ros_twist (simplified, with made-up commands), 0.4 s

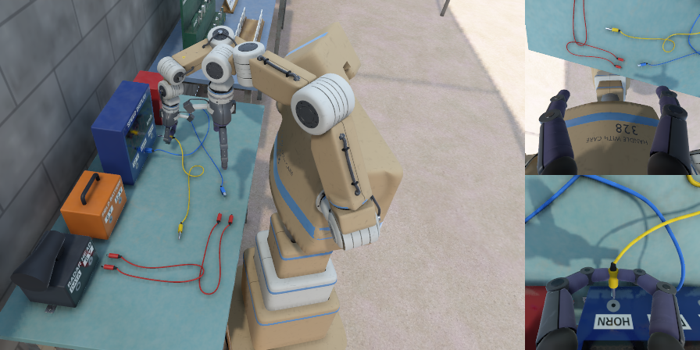R 416 -454 43, 8 -3 -100, 35 94 0, 6, tips 0 -11 128, 0 12 128. L 283 -29 368, 0 0 -100, 0 -100 0, 126, tips 0 75 146, 0 -74 147. Base. Camera 393 730 1037, -21 -67 -71, -97 21 8

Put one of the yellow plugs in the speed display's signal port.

right_twist: {linear: {x: 0.011, y: -0.005, z: -0.007}, angular: {x: 0.00, y: -0.01, z: -0.02}}
right_gripper: {position: 0.000}
right_thumb: {thumb_x: 0.000, thumb_y: 0.000, thumb_z: 0.000}
right_index: {index_x: 0.000, index_y: 0.000, index_z: 0.000}
left_twist: {linear: {x: -0.001, y: 0.000, z: 0.000}, angular: {x: 0.00, y: 0.00, z: 0.00}}
left_gripper: {position: 0.126}
left_thumb: {thumb_x: 0.000, thumb_y: 0.000, thumb_z: 0.000}
left_index: {index_x: 0.000, index_y: 0.000, index_z: 0.000}
cmd_vel: {linear: {x: 0.000, y: 0.000}, angular: {z: 0.000}}
